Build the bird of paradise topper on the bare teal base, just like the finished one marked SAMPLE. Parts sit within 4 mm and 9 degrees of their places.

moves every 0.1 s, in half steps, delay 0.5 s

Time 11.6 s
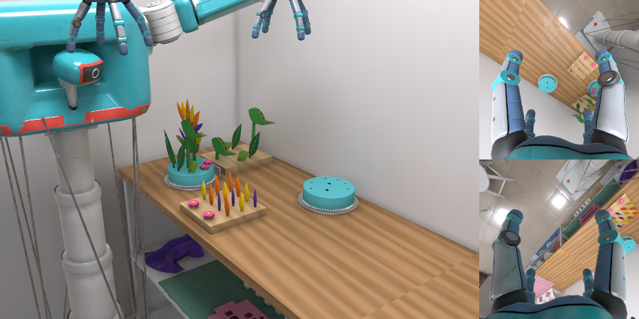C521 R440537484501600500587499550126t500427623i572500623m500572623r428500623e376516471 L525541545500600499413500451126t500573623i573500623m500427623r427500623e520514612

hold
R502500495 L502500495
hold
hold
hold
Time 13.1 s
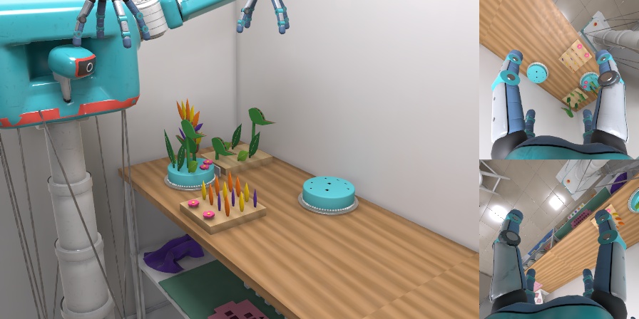C521 R437537503501600500583499556126t500427623i572500623m500572623r428500623e374516486 L517541570500600500417500444126t500573623i573500623m500427623r427500623e507514637

L500578491509480491500e513534486
L498592490509478489500e514540484
L495604491509476489500e514544484
L487614494507476490500e513550491
L478620501504476491500e511556494
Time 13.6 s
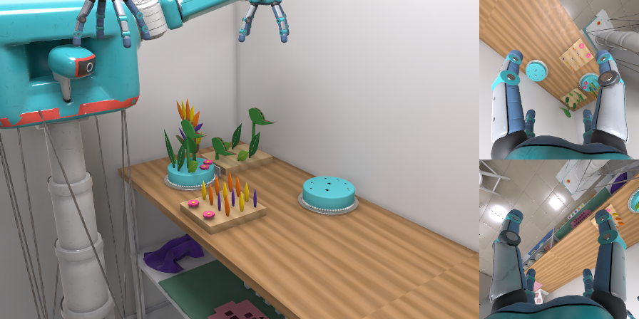C521 R437537503501600500583499556126t500427623i572500623m500572623r428500623e374516486 L518547569503600503421504439126t500573623i573500623m500427623r427500623e508515635

L471622506501476489500e509560500
L460622510497476492500e506570501
L451620515495476496500e505570504
L443614518494476499500e499568508
L435604521491476500500e495568515
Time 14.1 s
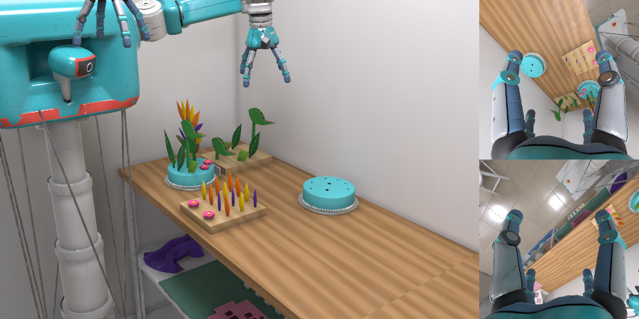C521 R437537503501600500583499556126t500427623i572500623m500572623r428500623e374516486 L517573566510599513435516425126t500573623i573500623m500427623r427500623e512527631

L430590523489476504500e491566520
L429578525489478506500e487562523
L432566524489478506500e487554525
L435552521490480508500e486546522
L443540518491482509500e486540522
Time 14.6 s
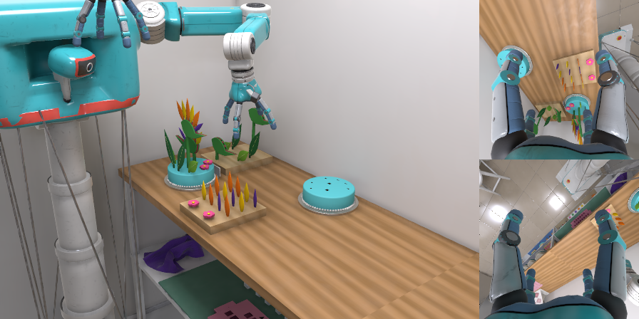C521 R437537503501600500583499556126t500427623i572500623m500572623r428500623e374516486 L506607569512598513454517413126t500573623i573500623m500427623r427500623e513545632

L453530516492486507500e486532520
L464520512493488506500e489522515
L476512509497492503500e493516510
L489504506499496502500
L497498501
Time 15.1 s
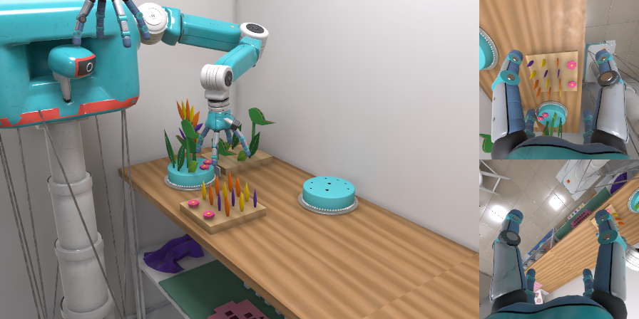C521 R437537503501600500583499556126t500427623i572500623m500572623r428500623e374516486 L487627575505600505472506404126t500573623i573500623m500427623r427500623e510560638

hold
hold
hold
hold
hold
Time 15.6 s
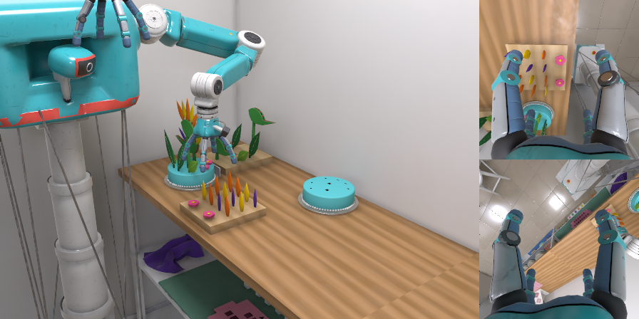C521 R437537503501600500583499556126t500427623i572500623m500572623r428500623e374516486 L479633577500600500481500402126t500573623i573500623m500427623r427500623e508566641

L499496502
hold
hold
L499496502
hold
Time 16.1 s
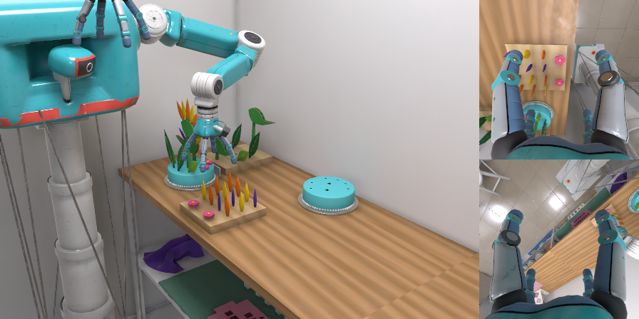C521 R437537503501600500583499556126t500427623i572500623m500572623r428500623e374516486 L479633577500600500482500402126t500573623i573500623m500427623r427500623e508566641

L499498502t500496500i496500500m500504500r504500500
L497504501t500488500i488500500m500512500r512500500
L497510501t500488500i488500500m500512500r512500500
L499512502t500490500i489500500m500511500r511500500
L499510502t500494500i489500500m500511500r511500500
L499510502t500495500i489500500m500511500r511500500
L499512502t500495500i489500500m500511500r511500500
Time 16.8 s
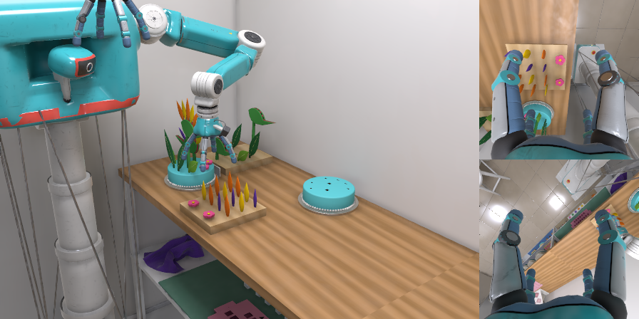C521 R437537503501600500583499556126t500427623i572500623m500572623r428500623e374516486 L479632577500600500482500402126t500572623i572500623m500428623r428500623e508566641

L497514501t500494500i489500500m500511500r511500500
L497514501t500493500i489500500m500511500r511500500
L499518502t500492500i488500500m500512500r512500500
L499520502t500491500i495500500m500505500r505500500
L499522502t500491500i495500500m500505500r505500500
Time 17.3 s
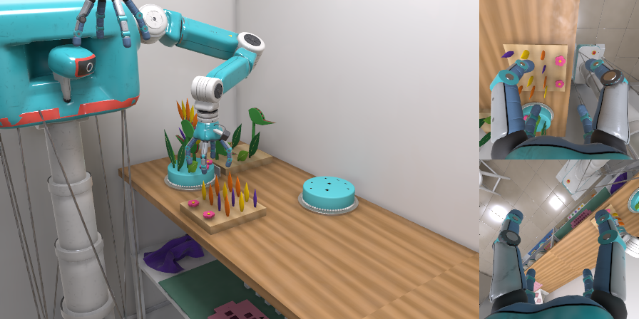C521 R437537503501600500583499556126t500427623i572500623m500572623r428500623e374516486 L479636577500600500482500402097t500557624i553500624m500447624r447500624e507568641

L499522502t500490500
L499520502t500494498i488500497m500512497r512500497
L499520502t500497500i498500500m500501500r501500500
L497522501t500498500i501500500m500499500r499500500
L497520501
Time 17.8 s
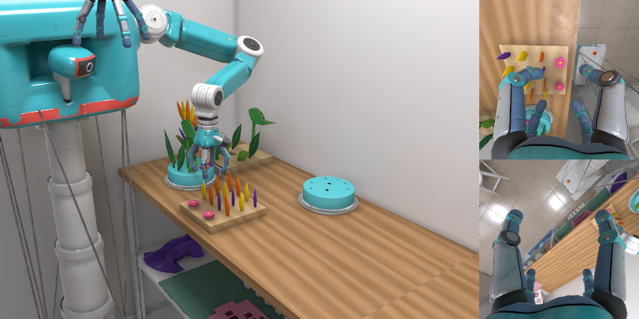C521 R437537503501600500583499556126t500427623i572500623m500572623r428500623e374516486 L479641577500600500481500402071t500546624i538500624m500462624r462500624e506571641

L500520500
L499520502
L499520502
L499520502
L499518502
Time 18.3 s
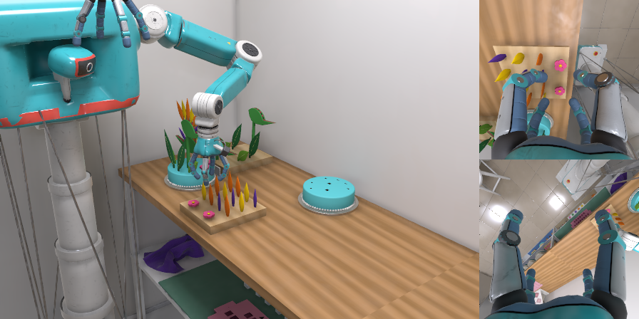C521 R437537503501600500583499556126t500427623i572500623m500572623r428500623e374516486 L478647577500600500481500402057t500537623i533500623m500466623r466500623e505574641

L499514502
L498512499
L498510499
L499508502
L499508502
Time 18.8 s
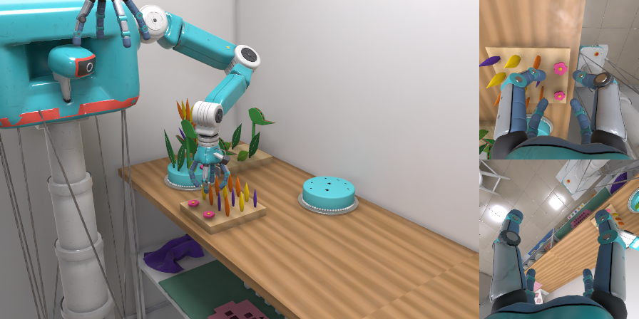C521 R437537503501600500583499556126t500427623i572500623m500572623r428500623e374516486 L479653577500600500481500402058t500536623i535500623m500465623r465500623e503578641

L499510502
L499508502
L499504502
hold
hold
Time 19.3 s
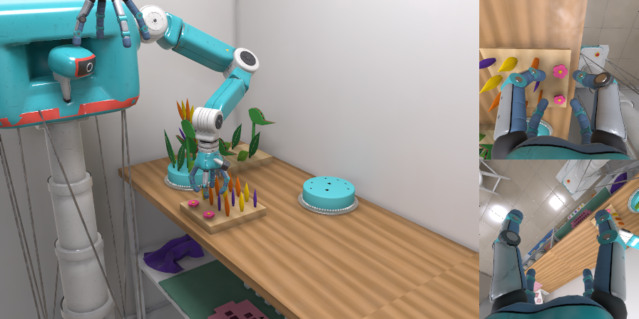C521 R437537503501600500583499556126t500427623i572500623m500572623r428500623e374516486 L479657577500600500481500402058t500536623i535500623m500465623r465500623e502580641

hold
hold
hold
hold
L495518502498504499500t500495500i495500500m500505500r505500500
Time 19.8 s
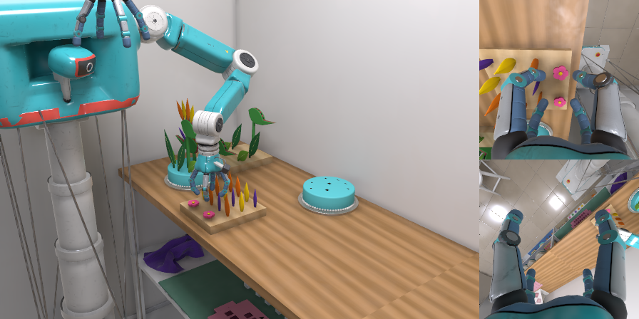C521 R437537503501600500583499556126t500427623i572500623m500572623r428500623e374516486 L479659577500600500481500402058t500536623i535500623m500465623r465500623e502581640

L489540504
L492554503498502499500t500495500i495500500m500505500r505500500
L497560501t500495500i495500500m500505500r505500500
L499556502t500495500i495500500m500505500r505500500
L499544502t500495500i495500500m500505500r505500500
L499524502t500495500i495500500m500505500r505500500
Lt500495500i495500500m500505500r505500500
Lt500495500i495500500m500505500r505500500
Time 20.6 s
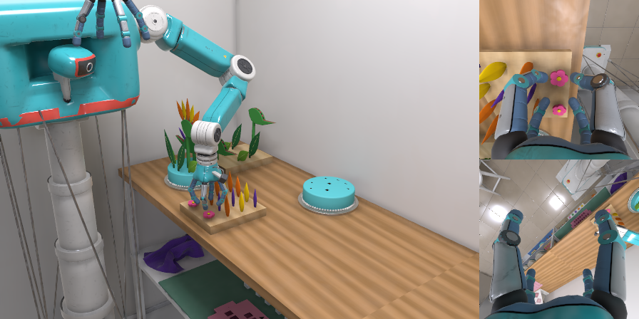C521 R437537503501600500583499556126t500427623i572500623m500572623r428500623e374516486 L477669577500600499479499402048t500530623i531500623m500469623r469500623e499585640

Lt500497500i495500500m500505500r505500500
Lt500501500i500500499m500501500r505500500
Lt500496498i495500498m500505498r504500498
Lt500489495i486500494m500514494r512500494
Lt500486494i482500492m500517492r516500492
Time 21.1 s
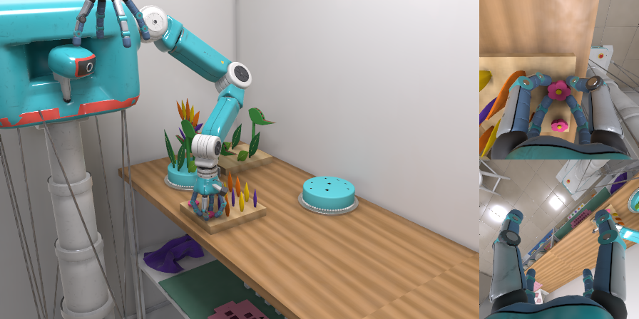C521 R437537503501600500583499556126t500427623i572500623m500572623r428500623e374516486 L478677577500600499479499402033t500523623i524500623m500476623r476500623e496590639

hold
L499496502t500488495i484500493
L499484502
L499468502
L499458502
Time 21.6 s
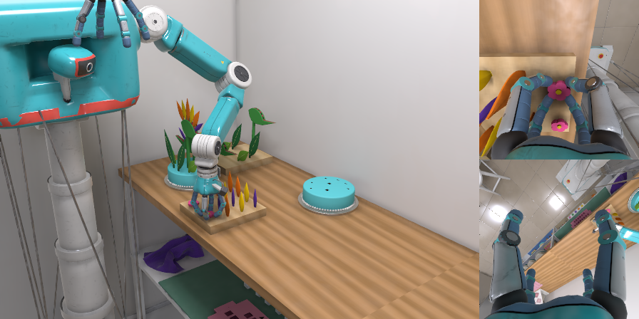C521 R437537503501600500583499556126t500427623i572500623m500572623r428500623e374516486 L478677577500600499479499402030t500521623i522500623m500478623r479500623e496590639

L500456500
L500470500
hold
hold
hold
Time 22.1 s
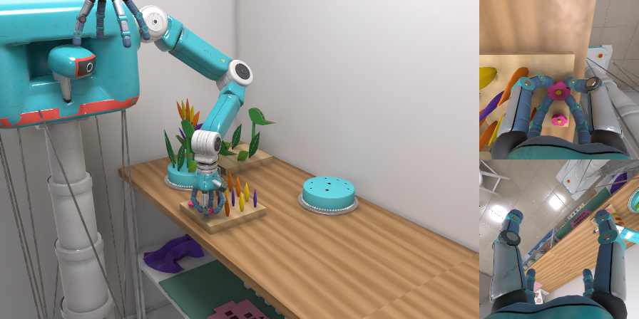C521 R437537503501600500583499556126t500427623i572500623m500572623r428500623e374516486 L477673578500600499479499402029t500521623i522500623m500478623r479500623e497589639

hold
L502472501
L509448504
L534436513
L557438524
L577452533
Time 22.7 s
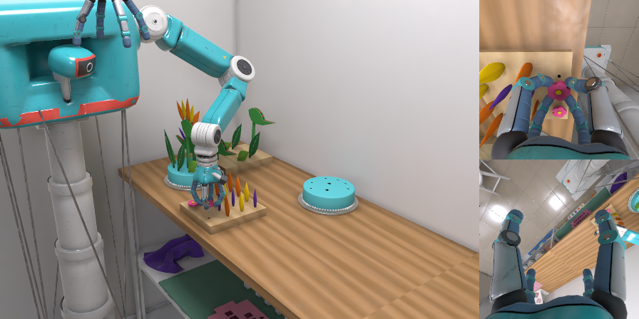C521 R437537503501600500583499556126t500427623i572500623m500572623r428500623e374516486 L477668577500600499479499402029t500521623i522500623m500478623r479500623e499586640

L588468538502500501500
L592476540
L592480540
L592486540
L594492540501500503500
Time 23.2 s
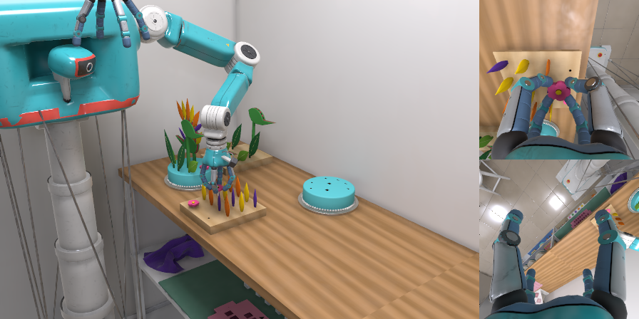C521 R437537503501600500583499556126t500427623i572500623m500572623r428500623e374516486 L486655581501600499479499402029t500521623i522500623m500478623r479500623e503576644

L594498539
L593504538
L590512539
L589518541
L588524538502500501500
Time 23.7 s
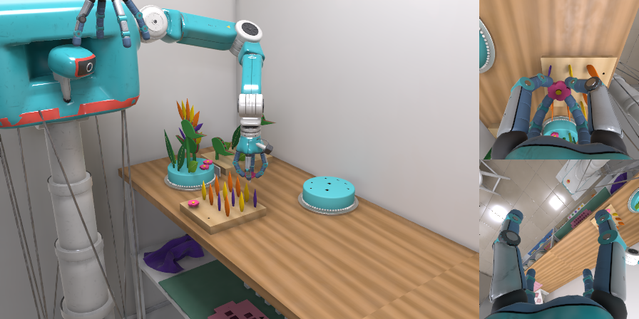C521 R437537503501600500583499556126t500427623i572500623m500572623r428500623e374516486 L511650591500600500479500402029t500521623i522500623m500478623r479500623e506560652

L586528537
L585532536i483500493m500518492r516500492
L583530535i484500493m500517492r515500493
L567524531i483500493m500518492r516500493
L546516523503500499500t500486494i481500491m500520490r518500491
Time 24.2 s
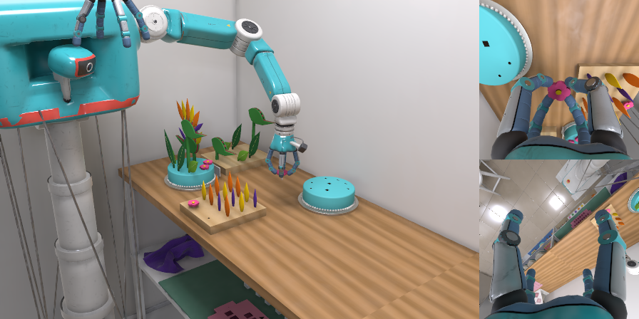C521 R437537503501600500583499556126t500427623i572500623m500572623r428500623e374516486 L537654602499600501480501402029t500521623i522500623m500478623r479500623e506558652

L525506513t500488495i483500493m500518492r516500493
Lt500489495i484500493m501517492r515500493
hold
hold
hold
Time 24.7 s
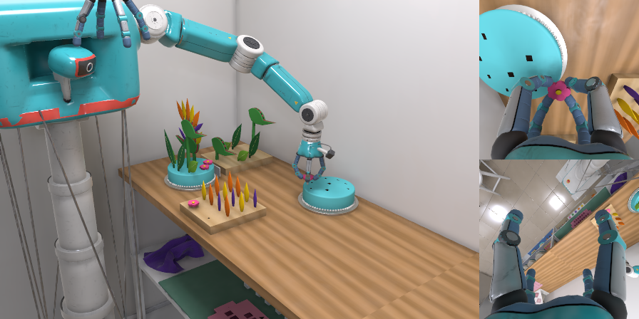C521 R437537503501600500583499556126t500427623i572500623m500572623r428500623e374516486 L558661610498600502480502402029t500521623i522500623m500478623r479500623e506570642

hold
hold
L500508504
L500516509503500499500
L499518508
L498516505501500498500
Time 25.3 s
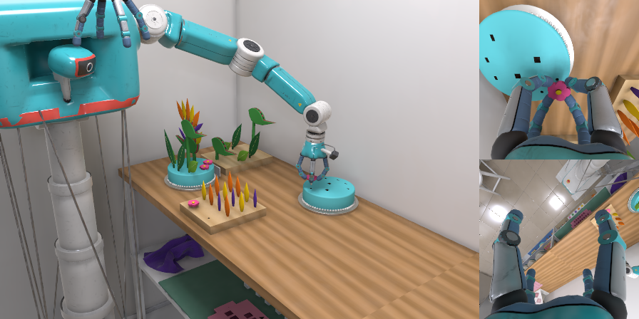C521 R437537503501600500583499556126t500427623i572500623m500572623r428500623e374516486 L560662611499600503480503402029t500521623i522500623m500478623r479500623e506572639

L497518503
L497518501
L500514500
L500510500
L499504502
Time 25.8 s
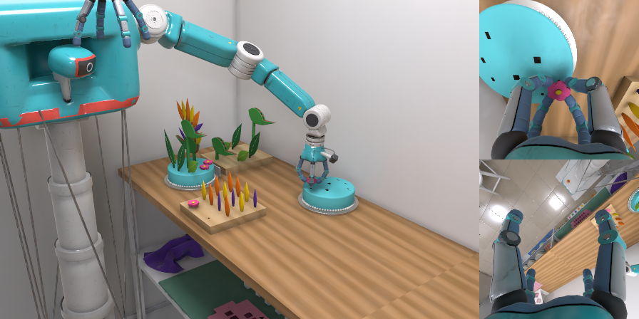C521 R437537503501600500583499556126t500427623i572500623m500572623r428500623e374516486 L561666612499600504480504402029t500521623i522500623m500478623r479500623e506574638

hold
hold
hold
hold
hold
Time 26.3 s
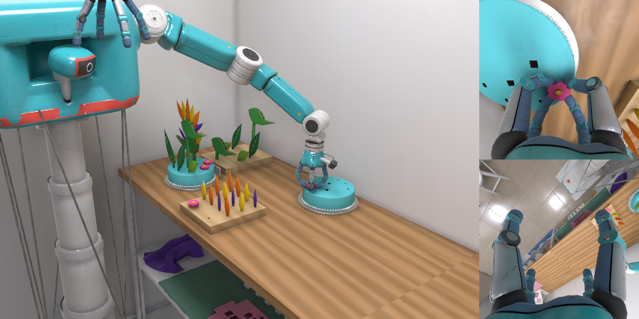C521 R437537503501600500583499556126t500427623i572500623m500572623r428500623e374516486 L561670612500600504480504402029t500521623i522500623m500478623r479500623e505578635

hold
L499500502t500494498i492500497m500509497r508500497
Lt500499500i499500500m500501500r501500500
Lt500502500i501500500m500499500r499500500
Lt500503500i503500500m500498500r497500500
Lt500504500i504500500m500497500r497500500
L498494499t500509500i509500500m500492500r492500500
L498476499t500515500i515500500m500488500r488500500
L497454501500502500500t500512500i511500500m500491500
L484440506500508500500t500505500i506500500
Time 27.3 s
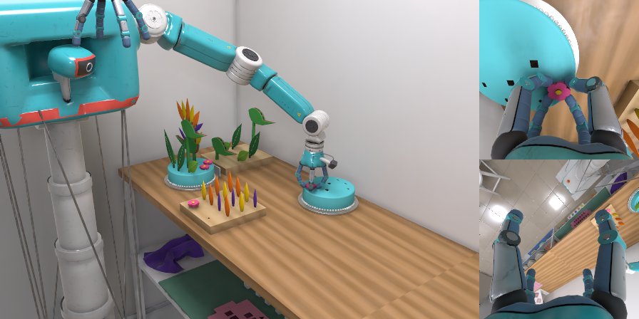C521 R436537503501600500583499556126t500427623i572500623m500572623r428500623e374516486 L561670613500600504480504402032t500522623i523500623m500476623r477500623e505578635

L464438508498518499500i501500500
L433450511498530499500
L410464514498542499500
L397470515497546501500
L393472513497548501500
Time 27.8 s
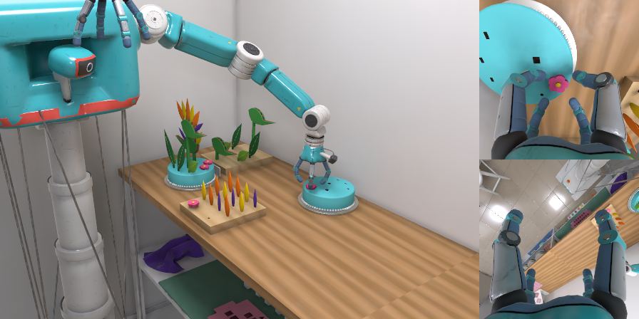C521 R437537503501600500583499556126t500427623i572500623m500572623r428500623e374516486 L560664612500600504478504402057t500536623i536500623m500466624r466500623e506574638

L393476508497548501500
L395478505499548502500
L393482498499550502500
L392488490497550501500
L394494482497550501500
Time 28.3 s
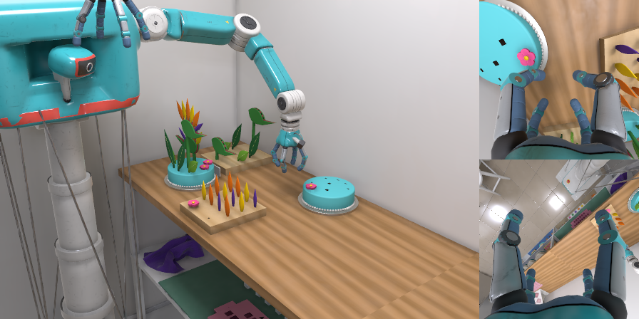C521 R437537503501600500583499556126t500427623i572500623m500572623r428500623e374516486 L538653616502600503447504415058t500536623i536500623m500465624r464500623e504555656

L395498474499550502500
L397504466499550502500
L399510461499550502500
L402512455499548502500
L403514453500548500500e502584472
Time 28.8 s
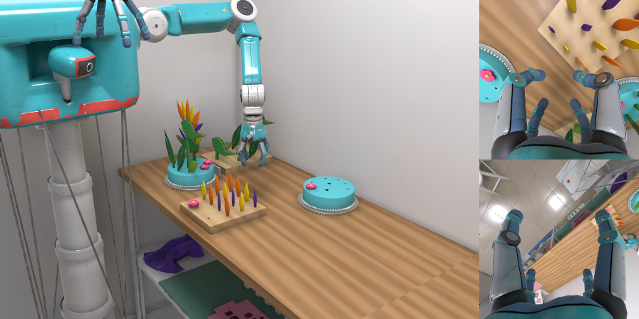C521 R437537503501600500583499556126t500427623i572500623m500572623r428500623e374516486 L509649615502600501415502448058t500536623i536500623m500465624r464500623e502542662

L405516452500548500500e498590466
L411518455499544502500
L435528468499530502500
L464536483500516500500
L486524496500508500500
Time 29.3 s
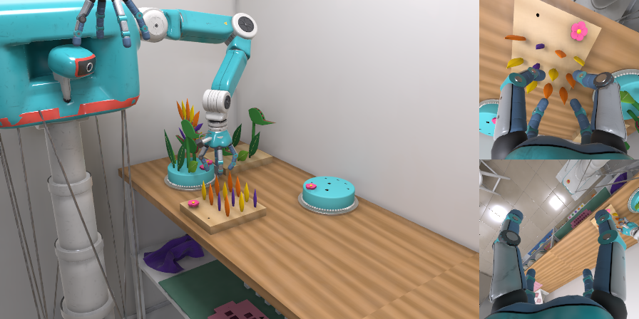C521 R437537503501600500583499556126t500427623i572500623m500572623r428500623e374516486 L482652605501600499400501491058t500536623i536500623m500465624r464500623e502555661

L496506500
hold
hold
hold
hold
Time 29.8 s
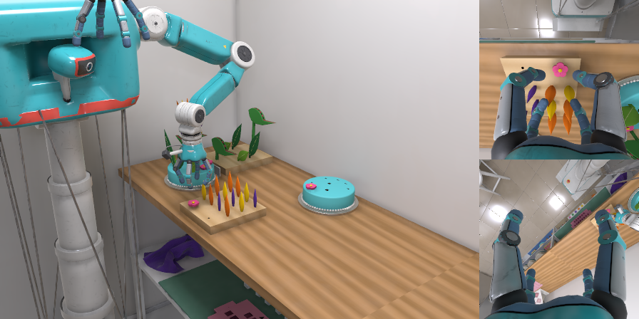C521 R437537503501600500583499556126t500427623i572500623m500572623r428500623e374516486 L465659596501600499402501521058t500536623i536500623m500465624r464500623e499576653

hold
L499520502t500495500i495500500m500506500r505500500
L499542502500498500500
L497554501t500495500i495500500m500506500r505500500
L497558501t500495500i495500500m500506499r505500500
L497554501t500495500i495500500m500506500r505500500
L497542501t500495500i495500500m500506500r505500500
L499524502t500495500i495500500m500505500r505500500
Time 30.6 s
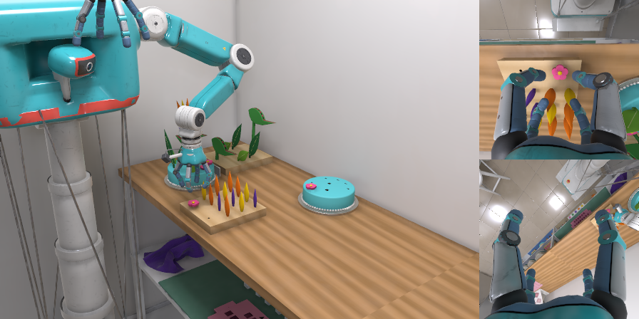C521 R437537503501600500583499556126t500427623i572500623m500572623r428500623e374516486 L465663596501600499402501521053t500533623i534500623m500467624r466500623e499578653

Lt500495500i495500500m500506500r505500500
Lt500495500i495500500m500506500r505500500
Lt500501500i495500500m500501500r505500500
Lt500501500i499500500r505500500
Lt500498500i499500500m500503499r501500500
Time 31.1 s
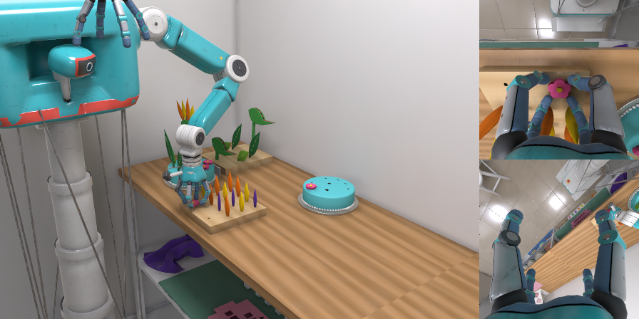C521 R437537503501600500583499556126t500427623i572500623m500572623r428500623e374516486 L465677596500600499402501520037t500526623i527500623m500476623r473500623e494586651

Lt500491497i490500496m500512495r509500496
Lt500487494i482500492m500519491r516500492
Lt500487494i482500492m500519491r517500492
L498496499t500488495r516500493
L498484499r515500493
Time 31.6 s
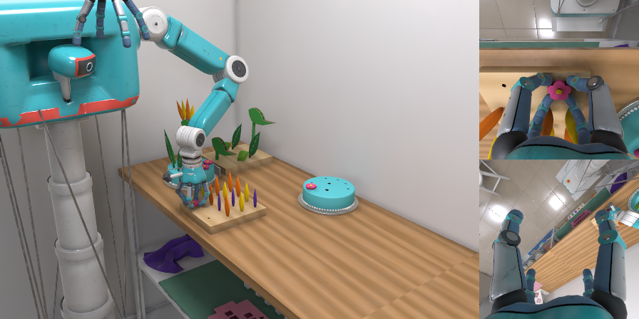C521 R437537503501600500583499556126t500427623i572500623m500572623r428500623e374516486 L465677596500600498402501520033t500524623i524500624m500478624r478500624e494586651

L500468500
L499458502
L499456502
L499472502
L500488500
